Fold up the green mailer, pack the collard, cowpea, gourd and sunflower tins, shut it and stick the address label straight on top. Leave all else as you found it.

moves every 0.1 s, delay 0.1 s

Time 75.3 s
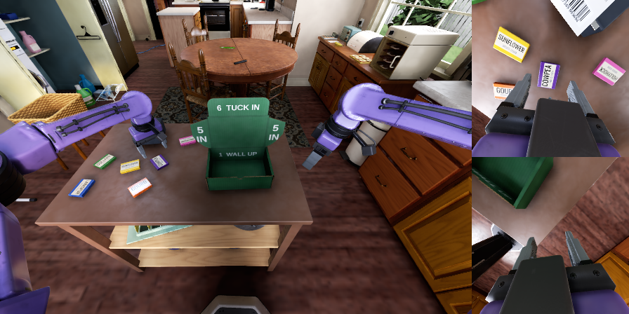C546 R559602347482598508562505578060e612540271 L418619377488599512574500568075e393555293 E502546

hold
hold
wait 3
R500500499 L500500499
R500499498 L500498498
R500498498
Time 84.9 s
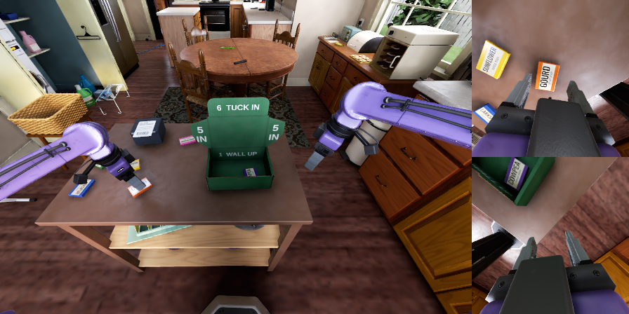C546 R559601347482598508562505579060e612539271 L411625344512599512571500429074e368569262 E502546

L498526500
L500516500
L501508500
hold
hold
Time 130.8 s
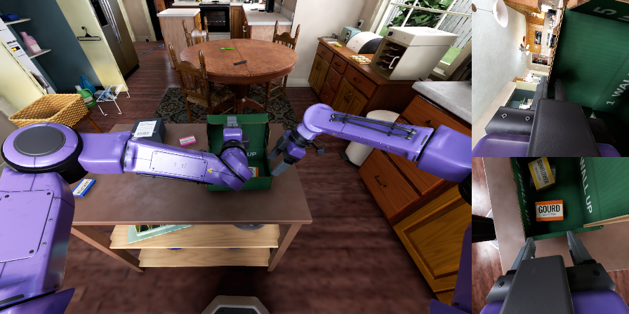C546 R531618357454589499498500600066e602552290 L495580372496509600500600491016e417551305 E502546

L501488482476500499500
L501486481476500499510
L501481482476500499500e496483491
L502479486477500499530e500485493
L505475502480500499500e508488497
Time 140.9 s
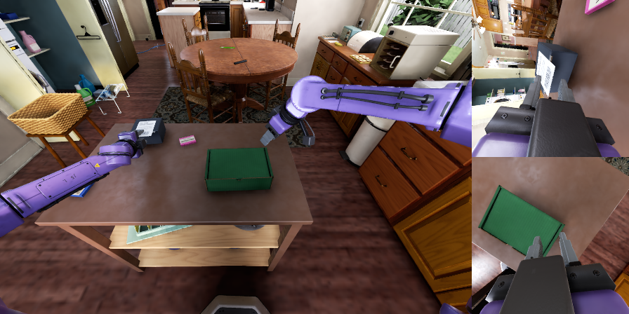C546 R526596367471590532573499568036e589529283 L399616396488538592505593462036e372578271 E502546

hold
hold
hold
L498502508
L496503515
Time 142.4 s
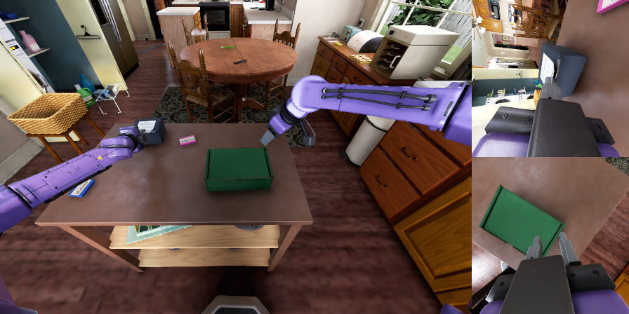C546 R526595366471590532573499568036e590528282 L398614402489538592505593463000e374578275 E502546

L500482499
L500464499
L501449498e498489496
L505450497
L519460492
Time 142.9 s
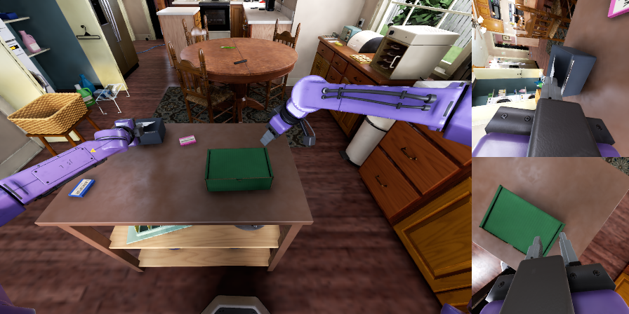C546 R526595367471590532573499568036e590528282 L399601402488538592505593463000e374574274 E502546

L534472487499501500500
R500500500 L548485481498501500500
L554495478497501500500
L556501476497501500500
L557503477497501500500
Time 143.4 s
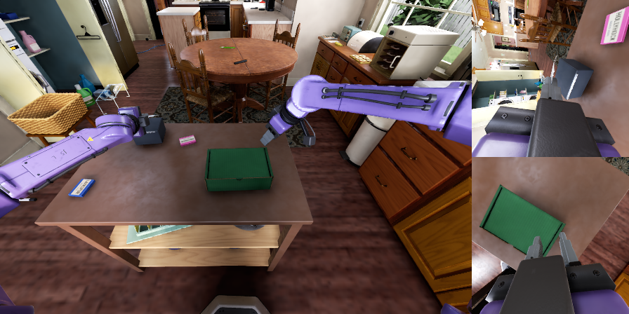C546 R526595366471590532573499568036e590528282 L416592395489540591505592460000e375571276 E502546

L557503477497502500500e511501517
L557502477497502500500
L556502476497502500500
L556502476497501499500
L557502476497501499500
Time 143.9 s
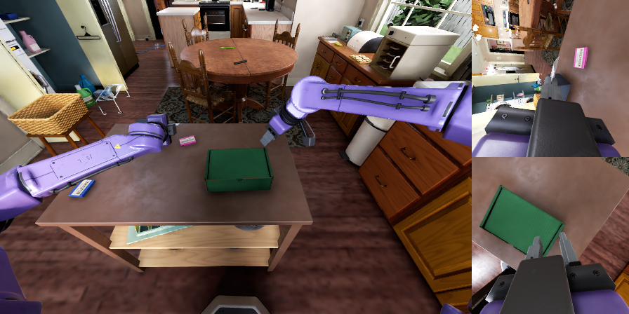C546 R526596366471590532573499568036e590528282 L442594384492544589504590456000e381571284 E502546

L557503476497501500500e526497527
L557503476497502500500e528500527
L557502476497501500500
L557502476497501499500
L557502476497501500500
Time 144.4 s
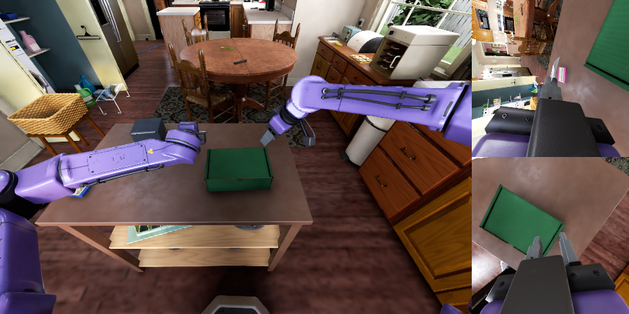C546 R526596366471590532573499568036e590528282 L465594374493548588503588452000e391570294 E502546

L557502476497502500500e540497524
L557502476497502500500e543496522
L555503477e546498520
L550501479498501500500e543495516
L535501485
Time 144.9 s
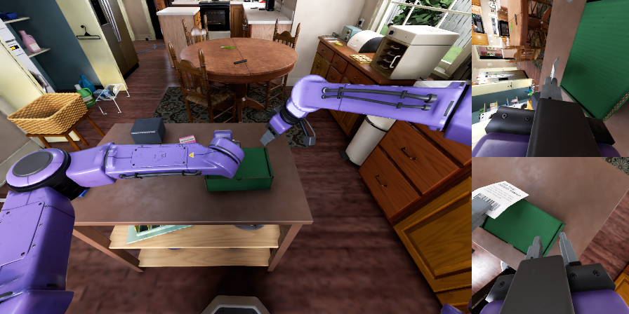C546 R526595366471590532573499568036e590528282 L494595362495552585502586448000e415566307 E502546

L519501491
hold
L501500499499501499500
hold
hold
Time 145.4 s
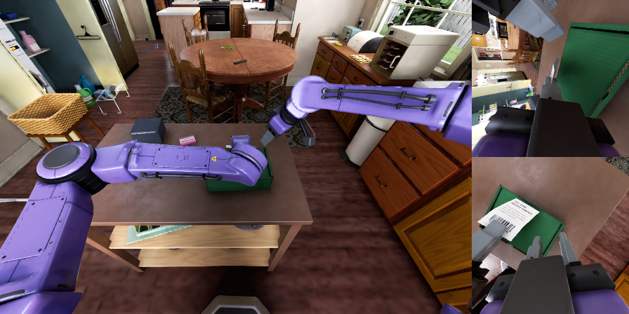C546 R526596366471590532573499568036e590528282 L501596359496553585502585447000e419566308 E502546

hold
L500510500
R496501500500499500500 L499519499
R478508501500494500500 L500525493e500512501
R458516501500487500500 L500524487e502512501
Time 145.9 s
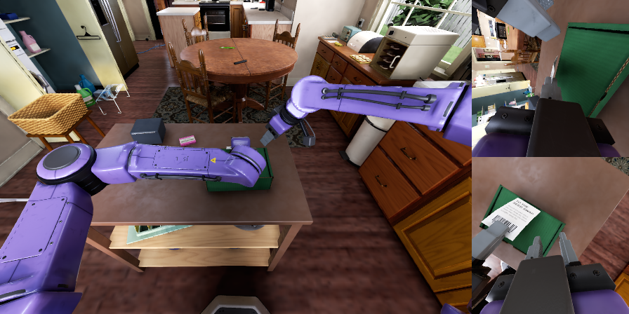C546 R525596366471590532573499569036e589528282 L501599359497553585502585447000e419567308 E502546

R444523501500483500500 L500523485e502513501
R441527501500483500500 L500523488
R449536500500488500500 L500521491
R459542499500493500500e473522521 L501518494
R476537499 L501514496
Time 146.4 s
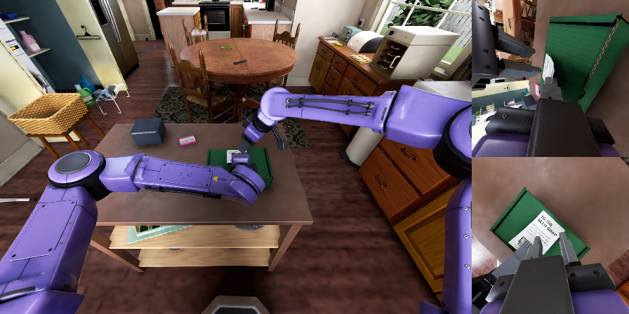C546 R504606367465591525556499583036e577535293 L501609353497553585503585447000e419572308 E502546

R489524500499499501500 L501509498
R498511500 L500504499
L501500498501500500500
L501498499
hold
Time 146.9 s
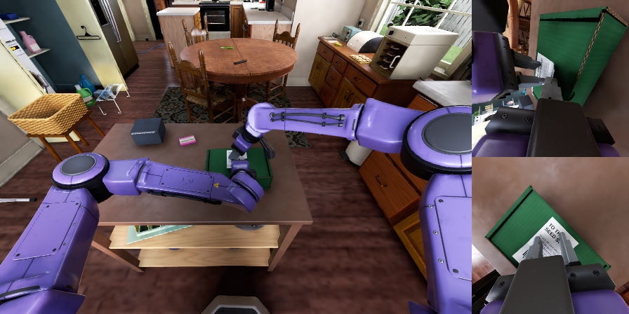C546 R497615367464591522554501584036e573540297 L500614353496554584503584446000e419574308 E502546

R500506501
hold
R500506501501500499500 L501496499
R500506501502500499500 L501495499501500500514
R500506501503500500500 L501494498
R500506501503501500500 L501496493
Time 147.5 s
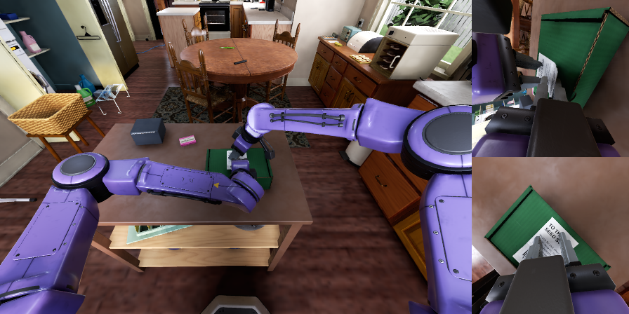C546 R497615367464590524554499584036e573540297 L501613353496553585503585447014e419574309 E502546

R500505501503501500500 L502492483500501500500
R500504501502500500500 L499489476e499496500
R500499501 L488483471
R500493499499500500500 L475479471
R500487491498500499500e504495493 L465476471
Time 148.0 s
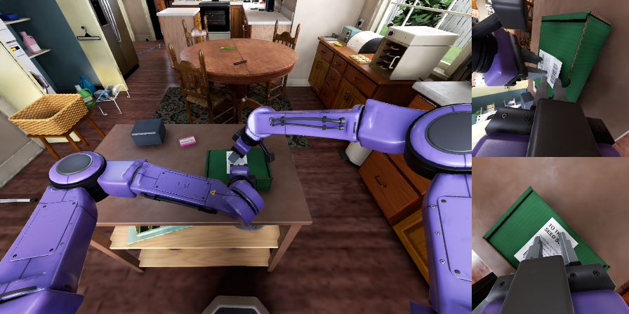C546 R497616367464589526554497584036e573539297 L499609343497553585502585447014e418573308 E502546

R501484482 L463474471
R501492476499500500500 L463474471
R502502476499500500500 L464473472500499500540
R501512483 L471479478499499501540e474485484
R500514492 L483488488499499501540
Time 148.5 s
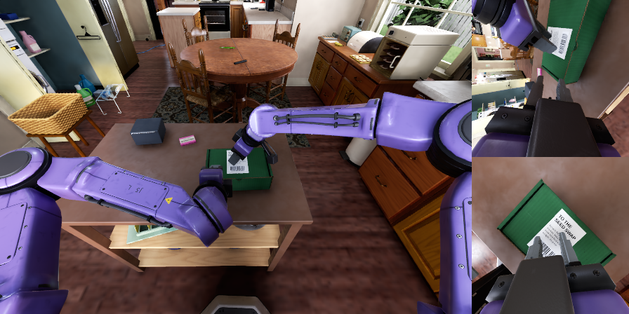C546 R498612359464590524554498584036e576534293 L483596330497553585502585447044e403564302 E502546

R500510498 L493496497500499501516
R501505500 L499499501500499500500
R501501500
hold
hold
